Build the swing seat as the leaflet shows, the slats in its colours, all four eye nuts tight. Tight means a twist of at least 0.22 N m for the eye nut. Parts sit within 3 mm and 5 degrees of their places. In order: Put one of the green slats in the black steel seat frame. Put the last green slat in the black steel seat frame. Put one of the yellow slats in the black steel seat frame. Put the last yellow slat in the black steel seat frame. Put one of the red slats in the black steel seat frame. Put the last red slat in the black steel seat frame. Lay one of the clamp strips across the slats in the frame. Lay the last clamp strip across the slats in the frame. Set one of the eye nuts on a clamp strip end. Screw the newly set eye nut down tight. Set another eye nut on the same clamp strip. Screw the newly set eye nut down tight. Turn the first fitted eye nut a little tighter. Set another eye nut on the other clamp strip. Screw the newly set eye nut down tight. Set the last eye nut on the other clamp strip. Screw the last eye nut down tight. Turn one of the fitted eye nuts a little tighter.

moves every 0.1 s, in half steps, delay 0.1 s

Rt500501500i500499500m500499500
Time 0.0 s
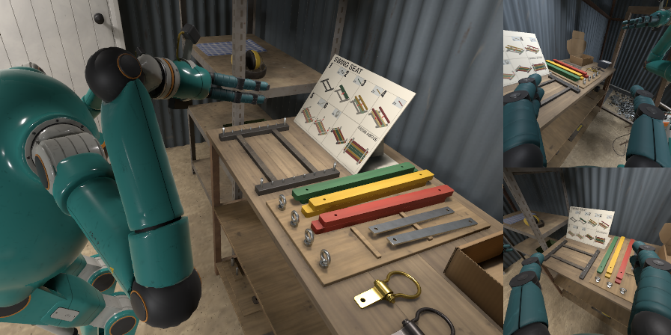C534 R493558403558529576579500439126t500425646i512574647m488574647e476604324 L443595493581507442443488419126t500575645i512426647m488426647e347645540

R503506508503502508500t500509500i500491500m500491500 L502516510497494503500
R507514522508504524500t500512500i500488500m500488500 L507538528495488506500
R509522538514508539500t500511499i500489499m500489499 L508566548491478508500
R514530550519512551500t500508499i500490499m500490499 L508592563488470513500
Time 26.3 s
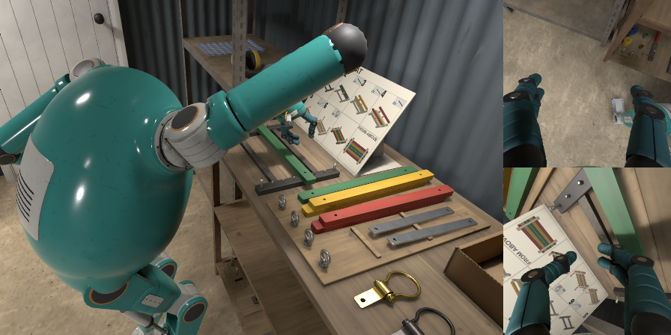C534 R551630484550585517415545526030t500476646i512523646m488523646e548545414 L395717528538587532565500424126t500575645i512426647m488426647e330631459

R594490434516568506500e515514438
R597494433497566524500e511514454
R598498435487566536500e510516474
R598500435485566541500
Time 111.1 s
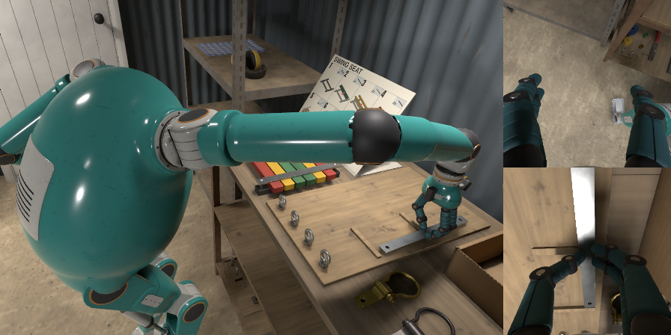C534 R615647407501600498543498410008t500489644i512514646m488514646e552567371 L395717528538587532565500424126t500575645i512426647m488426647e330631458

R499474499
R496468499
R490454496
R481446491
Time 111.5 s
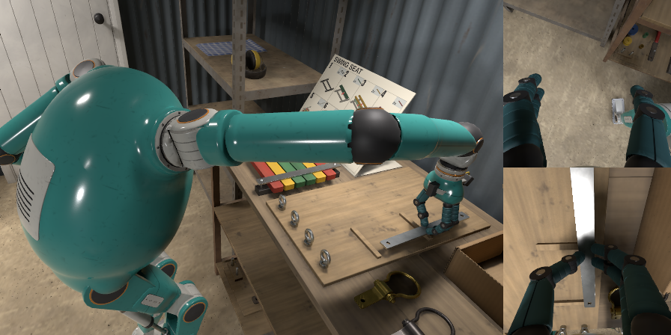C534 R614641406501600498543498410008t500488644i512514646m488513646e551565369 L395717528538587532565500424126t500575645i512426647m488426647e330631458

R478450491
R483458493
R491476498
R497492500
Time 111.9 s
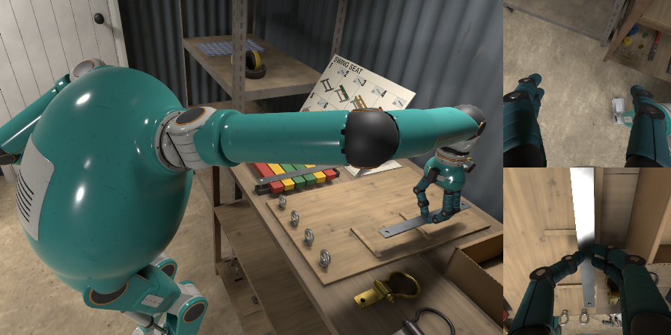C534 R611631404501600498543498410008t500488644i512514646m488513646e548564364 L395717528538587532565500424126t500575645i512426647m488426647e330631458

hold
hold
hold
R476498521
R449496546500502500500
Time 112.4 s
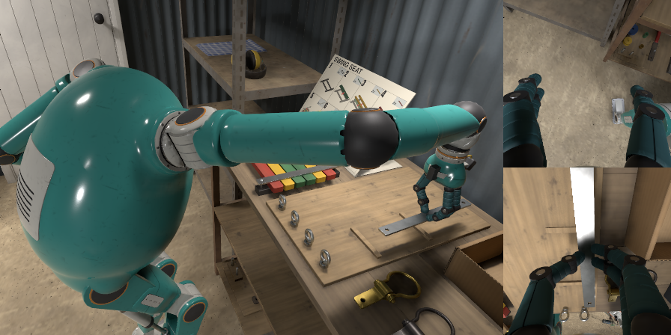C534 R610631405501600498543498410008t500488644i512514646m488514646e548564364 L395717528538587532565500424126t500575645i512426647m488426647e330631459

R426494568
R413496580
R406494585501500501500e498484506
R404494584
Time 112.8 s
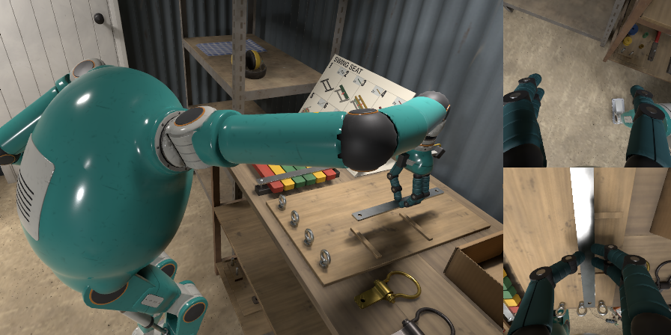C534 R593631420501600497543497410008t500488644i512514646m488513646e546562362 L395717528538587532565500424126t500575645i512426647m488426647e330631459

R403494588
R405496586501502501500
R405496586
R406494585e515476556
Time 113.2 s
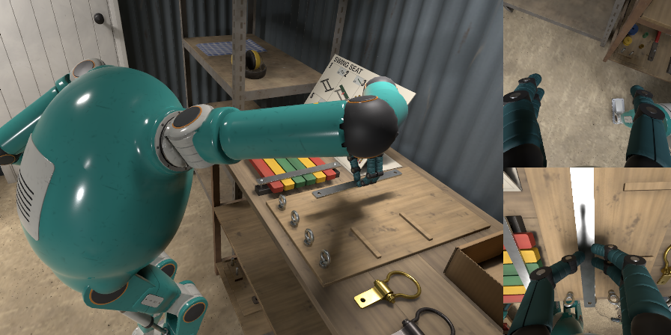C534 R571630438501600498542498409008t500488644i512514646m488513646e549558370 L395717528538587532565500424126t500575645i512426647m488426647e330631458

R405494586e514470569
R405494589501500501500e513470579
R411494595e511470590
R418496598503500503500e505472603
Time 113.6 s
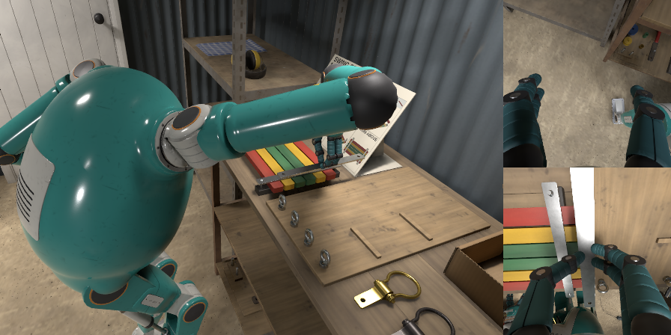C534 R550629457501600498542498409008t500488644i512514646m488513646e552552388 L395717528538587532565500424126t500575645i512426647m488426647e330631458

R425494605e498476613
R433494609e491482618
R440496613501502501500e483488621
R446496618e476496620
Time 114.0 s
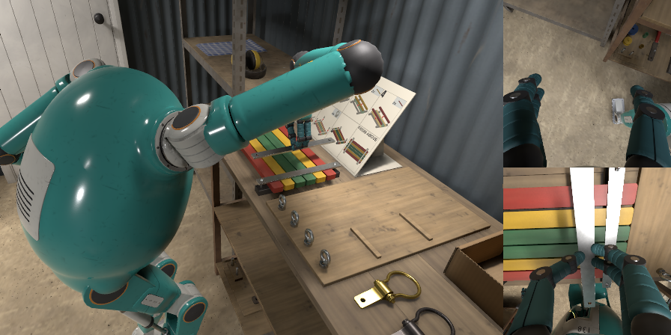C534 R535628480500600498541498409008t500488644i512514646m488513646e550548414 L395717528538587532565500424126t500575645i512426647m488426647e330631458

R449496621e467502618
R449496618e461510613
R450496616e454514606
R450496616501500501500e447520602
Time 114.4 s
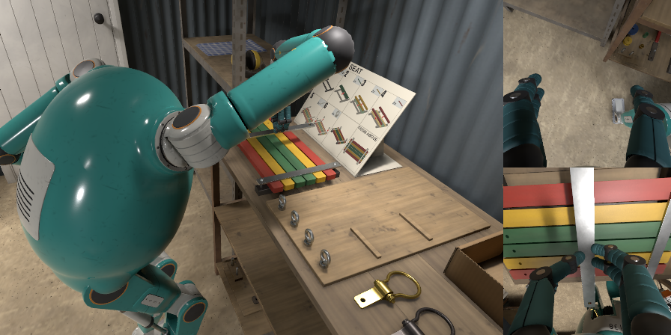C534 R523628505500600498541499409008t500488644i512513646m488513646e541550440 L395717528538587532565500424126t500575645i512426647m488426647e330631458

R452496615e438526600
R452496615503502500500
R457502603
R465512584
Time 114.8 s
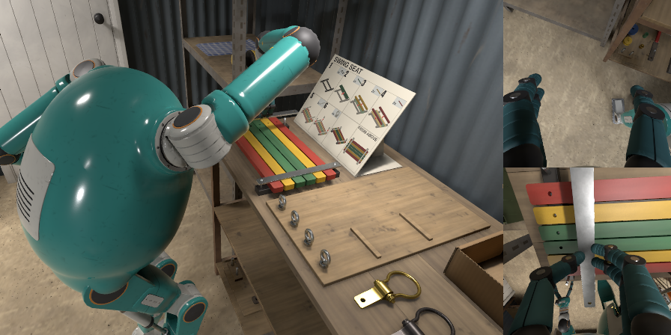C534 R512628531499600499540499408008t500488644i512513646m488513646e526557461 L395717528538587532565500424126t500575645i512426647m488426647e330631458

R480530549
R495540517
R503528503
hold
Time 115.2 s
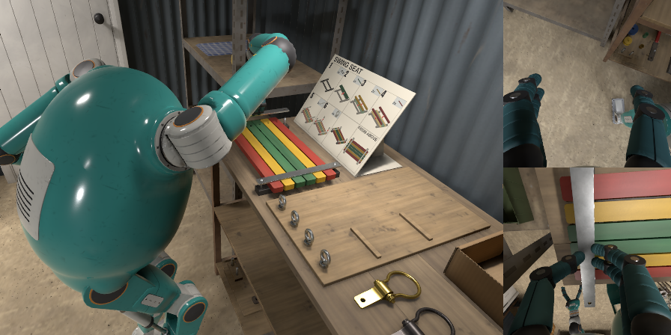C534 R508634540499600499540500408008t500488644i512513646m488513646e521564467 L395717528538587532565500424126t500575645i512426647m488426647e330631459

hold
hold
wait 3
R501500499
R501504499
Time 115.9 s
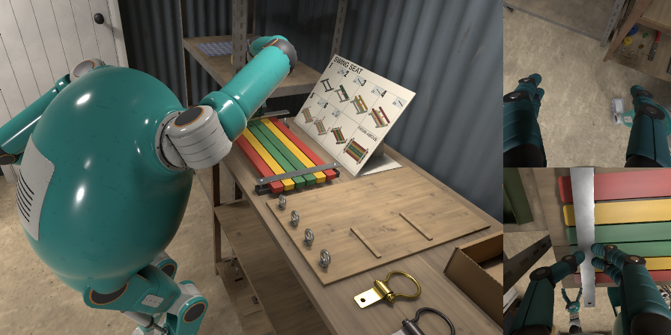C534 R508635540499600500540500408008t500488644i512513646m488513646e522563467 L395717528538587532565500424126t500575645i512426647m488426647e330631459

R503508497
R503508497
R504506498499500501500
R504506498
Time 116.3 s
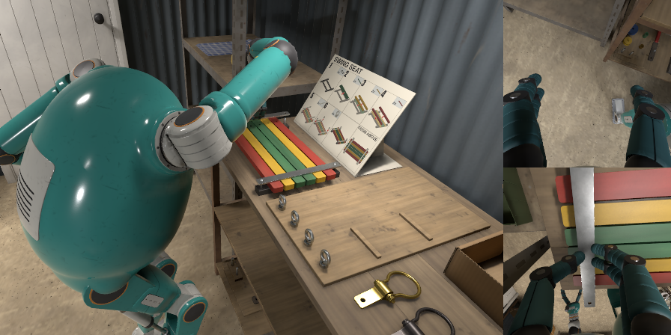C534 R509637539499600500540500408008t500488644i512513646m488513646e522565467 L395717528538587532565500424126t500575645i512426647m488426647e330631459

R501508499
R501508499
R500508500
R500508500
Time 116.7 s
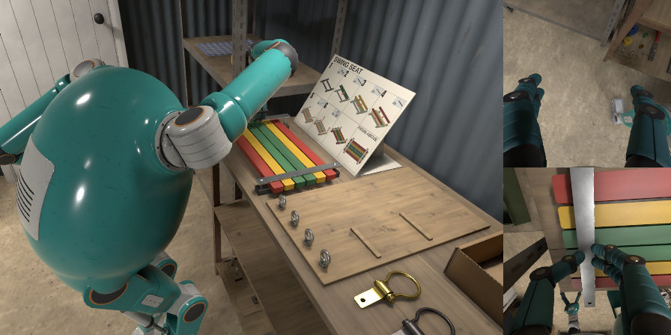C534 R509639539499600499540500408008t500488644i512513646m488513646e523566467 L395717528538587532565500424126t500575645i512426647m488426647e330631459

R500508500
R499508499
R500498500
hold
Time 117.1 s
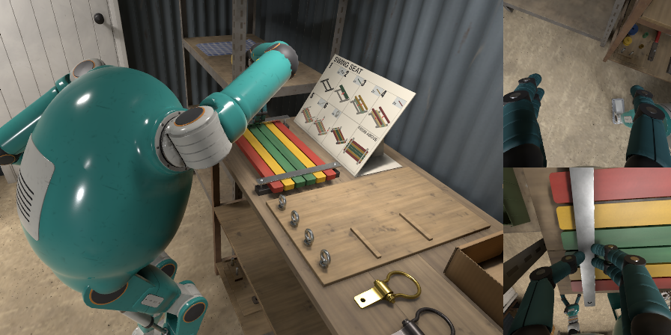C534 R509641539499600499540500408008t500488644i512513646m488513646e523566467 L395717528538587532565500424126t500575645i512426647m488426647e330631458

hold
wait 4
R500496500
R500492500
R500492500499500499500
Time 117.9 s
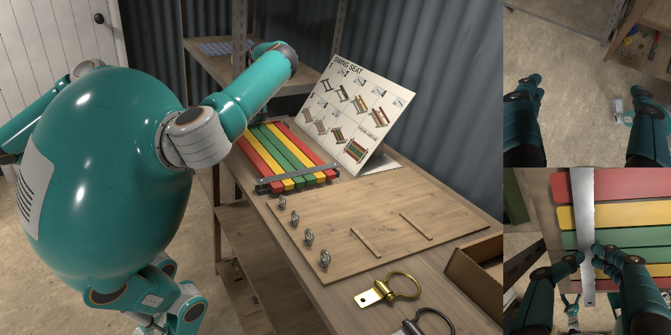C534 R509640539499600499540500408008t500488644i512513646m488513646e523566467 L395717528538587532565500424126t500575645i512426647m488426647e330631458

R497496500496500499500
R497502500
R497506500
R500508500
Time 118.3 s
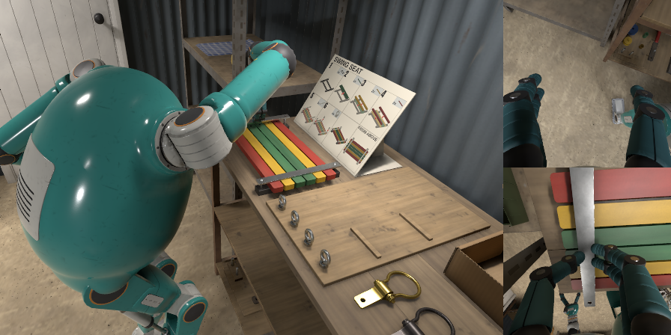C534 R509639539499600497540498408008t500488644i512513646m488513646e521567468 L395717528538587532565500424126t500575645i512426647m488426647e330631459

R500508500
R500508500
R500506500
R501506499
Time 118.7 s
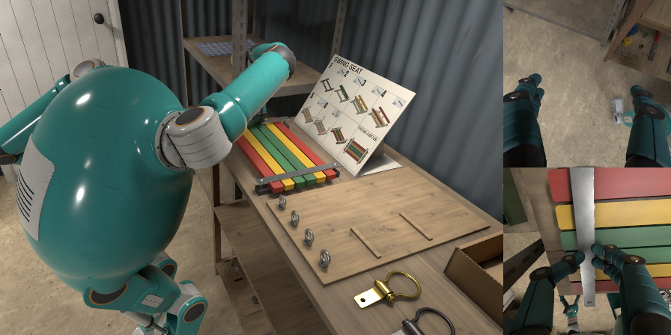C534 R509642539499600497540498408008t500488644i512513646m488513646e521568468 L395717528538587532565500424126t500575645i512426647m488426647e330631458

R500508500
R500508500
R500508500
R500498500
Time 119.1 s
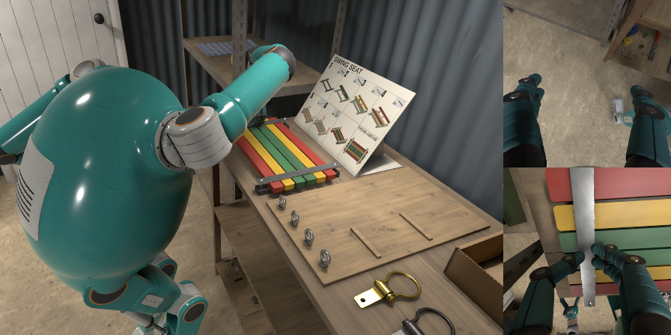C534 R509643539499600497540498408008t500488644i512513646m488513646e522568468 L395717528538587532565500424126t500575645i512426647m488426647e330631459

hold
hold
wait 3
R500500500t500514492i500488495m500488495
Rt500505497i500496498m500496498
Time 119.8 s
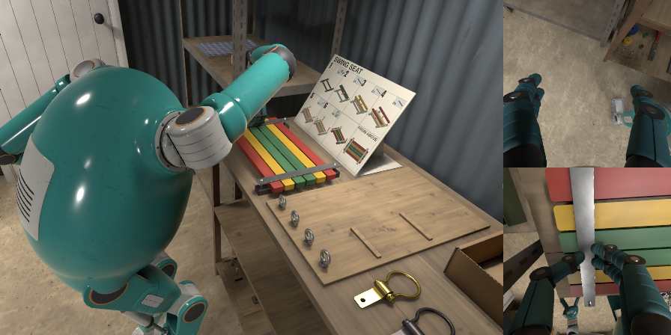C534 R509643539499600497540498408008t500488644i512513646m488513646e522568468 L395717528538587532565500424126t500575645i512426647m488426647e330631459

Rt500493500i500505500m500505500
Rt500488502i500509501m500510501
Rt500487502i500510501m500510501
Rt500493501
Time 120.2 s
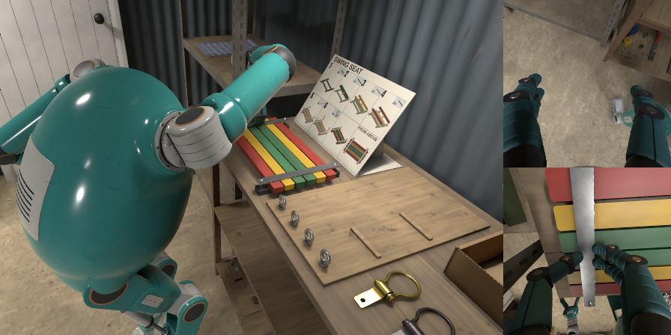C534 R509643539499600497540498408021t500480645i512519646m488519646e522568468 L395717528538587532565500424126t500575645i512426647m488426647e330631458

Ri500503500m500502500
hold
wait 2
R500498500
hold
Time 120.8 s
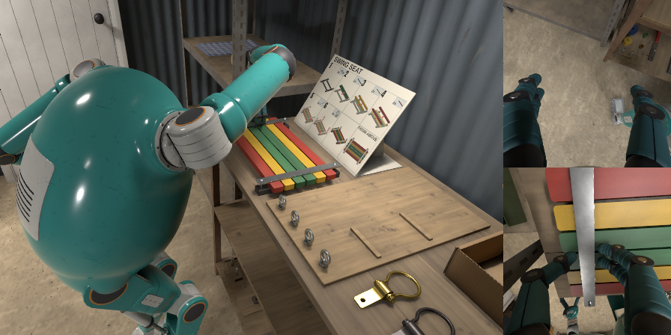C534 R509643539499600497540498408030t500476645i512523646m488523646e522568468 L395717528538587532565500424126t500575645i512426647m488426647e330631458

R500494500
R500488500
R502472494500496500500
R509448481503490497500
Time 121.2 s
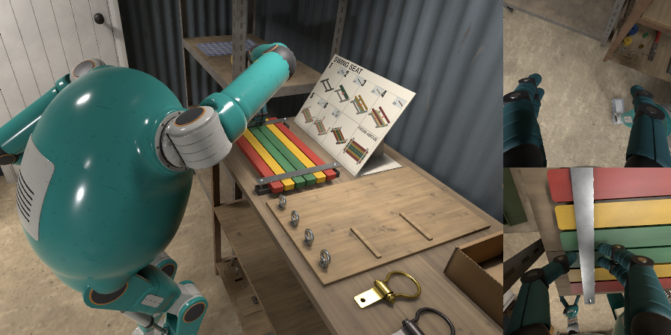C534 R509640539499600497541498409030t500476645i512523646m488523646e522567468 L395717528538587532565500424126t500575645i512426647m488426647e330631458

R516442461507478493500
R527464433508464488500
R535484413510454485500
R539490401513448485500
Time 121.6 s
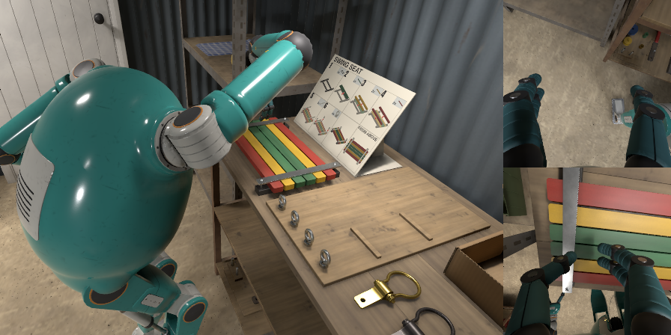C534 R515631526508600505562499422030t500476645i512523646m488523646e533554453 L395717528538587532565500424126t500575645i512426647m488426647e330631459

R543488394515444484500e564456383
R543490388514442481500
R543490388513442482500
R544492390506440487500
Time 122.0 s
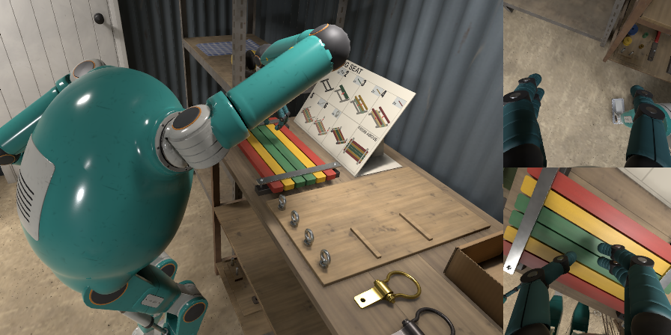C534 R525628503515596522589497455030t500476645i512523646m488523646e547547425 L395717528538587532565500424126t500575645i512426647m488426647e330631459

R547496390497442492500e536508363
R546498391487442497500e522514375
R546498391480442501500e512518387
R547500392476442503500e504522399
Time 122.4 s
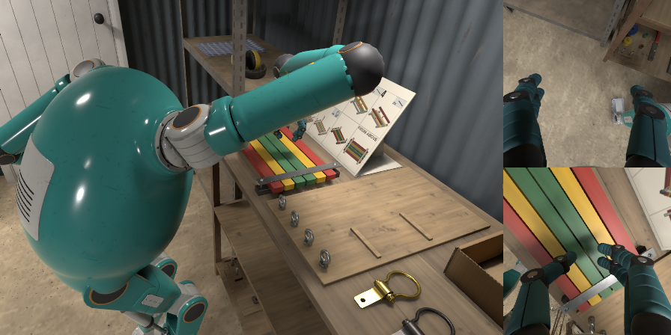C534 R535627479508597521600493498030t500476645i512523646m488523646e552550397 L395717528538587532565500424126t500575645i512426647m488426647e330630459

R547500392475442502500e498522412
R545502395475442502500e494522422
R542500401476444503500e491518435
R535500421480456501500
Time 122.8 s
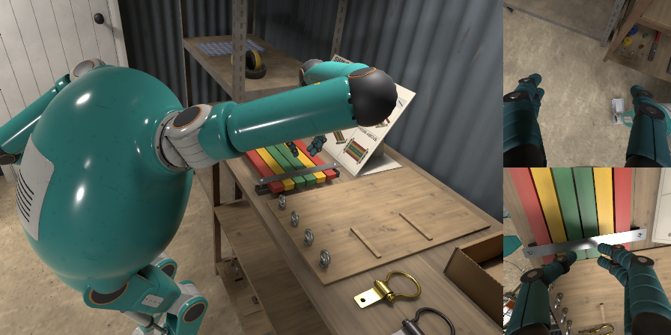C534 R545627456500600506591498541030t500476645i512523646m488523646e551555379 L395717528538587532565500424126t500575645i512426647m488426647e330631459

R524500446486470501500
R511500472492484501500
hold
hold
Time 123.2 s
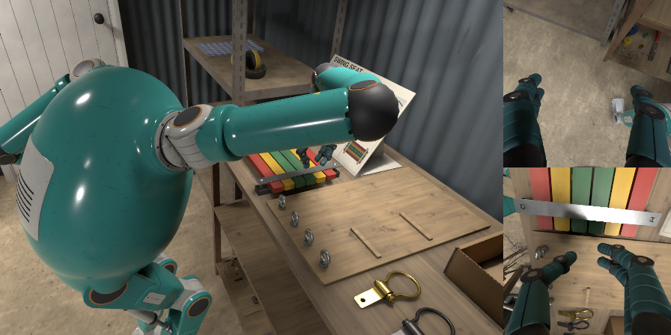C534 R548627448499600500585501553030t500476645i512523646m488523646e550557374 L395717528538587532565500424126t500575645i512426647m488426647e330631459

hold
B499501499
B492505491
B479512477
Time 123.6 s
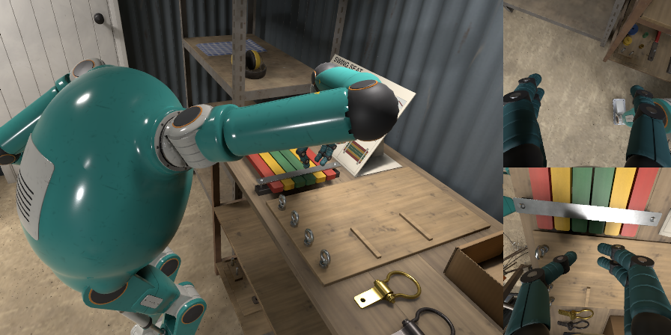C534 R547628447499600499585501552030t500476645i512523646m488523646e548557373 L395717528538587532564500423126t500575645i512426647m488426647e329631459

B467519464
B462522459
B465520463
B477513475
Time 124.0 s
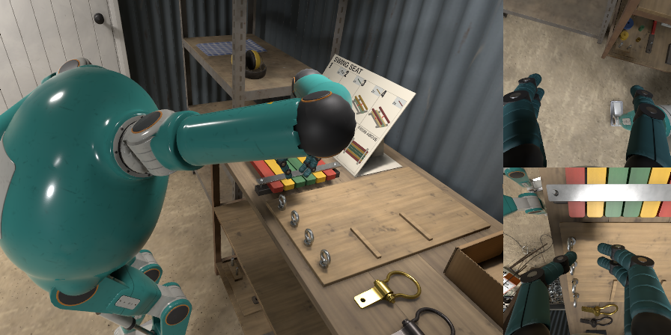C534 R530627430499600500590501543030t500476645i512523646m488523646e524557357 L388717528542587528555500417126t500575645i512426647m488426647e316631467

B492505490
hold
hold
hold
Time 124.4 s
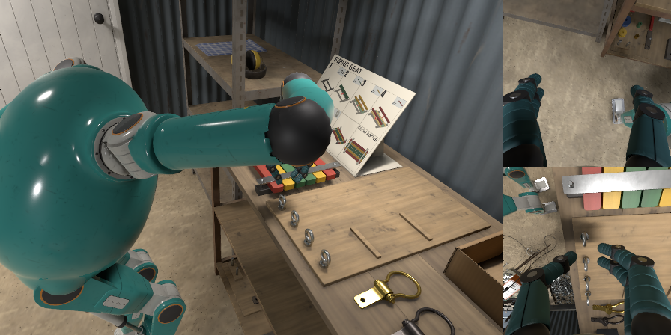C534 R529628429499600500591501541030t500476645i512523646m488523646e520557355 L388717528542587527554500416126t500575645i512426647m488426647e314631468

hold
hold
hold
hold
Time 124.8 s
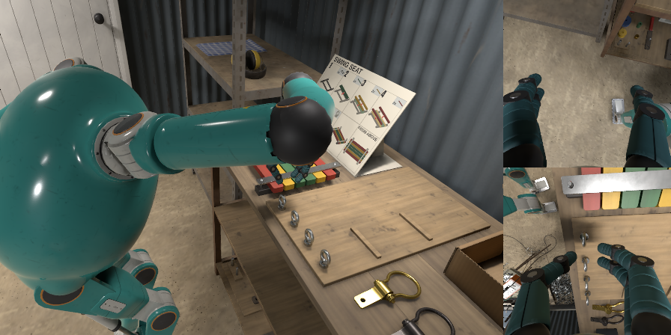C534 R528627429499600500591501541030t500476645i512523646m488523646e520557355 L388717528542587527554500416126t500575645i512426647m488426647e314631468

R500500500
hold
R500500500
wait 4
R496522499500504500500
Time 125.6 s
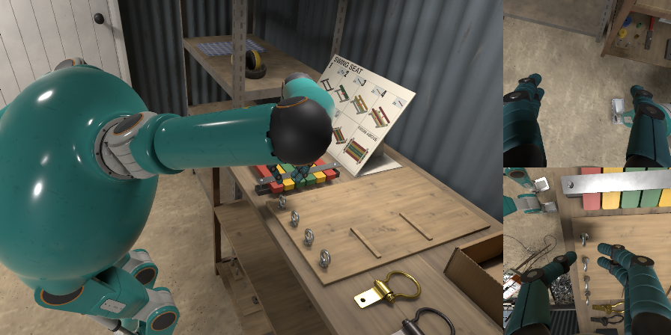C534 R528627428499600499591501541030t500476645i512523646m488523646e520557355 L387717528542587527554500416126t500575645i512426647m488426647e314631468

R493546499500508500500t500505498i500496499m500496499
R492552501500510500500t500502500i500498500m500498500
R492542501503508500500t500506498i500496499m500495499
R496524499t500499501i500500501m500500501
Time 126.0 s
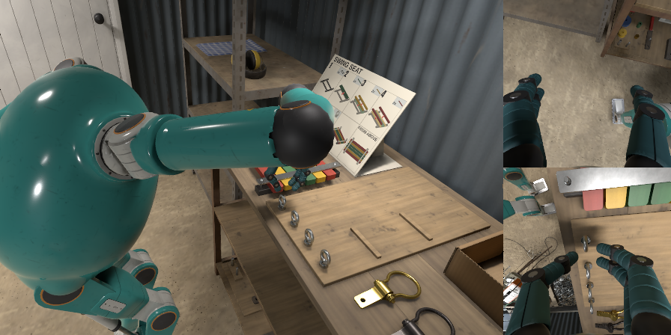C534 R527636428499600500593501536025t500479645i512521646m488521646e522559356 L387717528542587527554500416126t500575645i512426647m488426647e314631468

R499508499500502500500t500505499i500496499m500496499
Rt500497502i500501501m500502501
Rt500498501
hold
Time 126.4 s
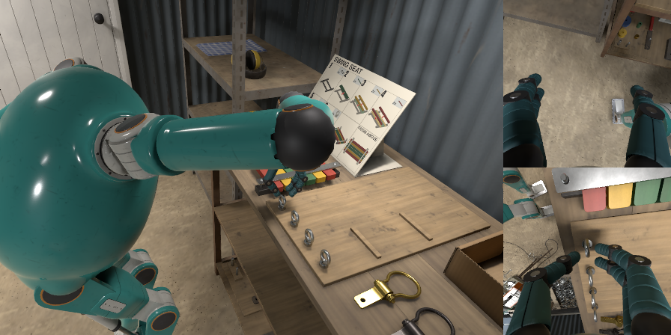C534 R526638428499600500594501534022t500480645i512520646m488519646e522559356 L388717528542587527554500416126t500575645i512426647m488426647e314631468

Rm500501500
Rt500499500
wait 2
R500516500500498500500
R500530500
R500534500500498500500
